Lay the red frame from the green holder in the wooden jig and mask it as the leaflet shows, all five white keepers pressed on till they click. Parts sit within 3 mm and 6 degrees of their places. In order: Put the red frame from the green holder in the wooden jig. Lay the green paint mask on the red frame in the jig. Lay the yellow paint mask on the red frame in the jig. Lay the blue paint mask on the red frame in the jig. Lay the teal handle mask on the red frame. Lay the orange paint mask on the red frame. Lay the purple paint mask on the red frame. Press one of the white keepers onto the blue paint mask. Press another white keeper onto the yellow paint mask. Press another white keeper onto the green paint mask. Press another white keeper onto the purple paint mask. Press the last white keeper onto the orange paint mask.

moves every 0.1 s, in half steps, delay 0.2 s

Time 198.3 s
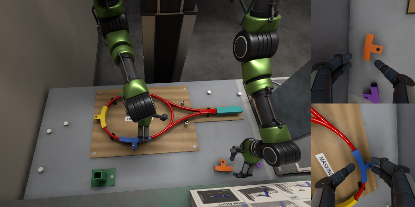C562 R492676311499595470490470405035t500474645i512525646m488525647e462610392 L585691279483593468495531595050t500534646i512467647m488467647e581602360

hold
hold
hold
hold
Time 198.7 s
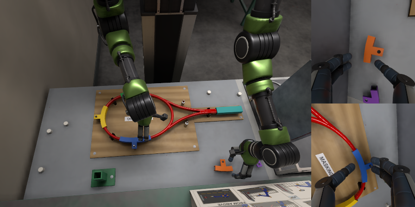C562 R492676311499595470490470405035t500474645i512525646m488525647e462610392 L585691279483593468495531595050t500534646i512467647m488467647e581602359

L498498501
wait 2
L497514502t500494500i500505500m500505500
L494532501
L494546501t500494500i500505500m500505500
L497550502503500501500t500494500i500505500m500505500
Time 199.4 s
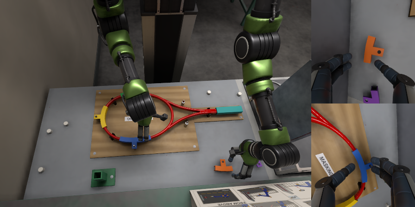C562 R492676311499595470490470405035t500474645i512525646m488525647e462610392 L584692279483593468495531595045t500532646i512469647m488469647e581602358

L498544501t500494500i500505500m500505500
L499536503t500494500i500505500m500505500
L499522503t500494500i500505500m500505500
Lt500494500i500505500m500505500
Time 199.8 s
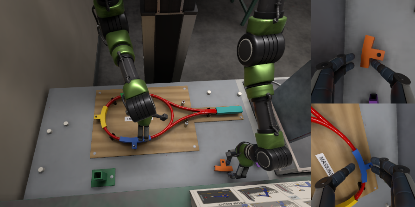C562 R492676311499595470490470405035t500474645i512525646m488525647e462610392 L584700279482594469495530595032t500524646i512475647m488475647e582599352

Lt500495500i500505500m500505500
Lt500495500i500505500m500505500
Lt500498500i500505500m500505500
Li500502499m500502499
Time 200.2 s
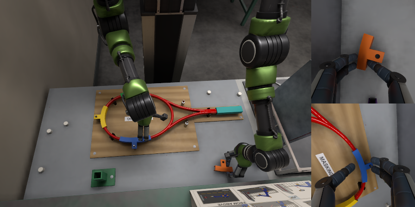C562 R492676311499595470490470405035t500474645i512525646m488525647e462610392 L584702279482594470495530595019t500517645i512480647m488480647e582598351

Lt500495498i500504498m500504498
Lt500492497i500506498m500506498
Li500507498m500506498
Lt500492497
Lm500506498
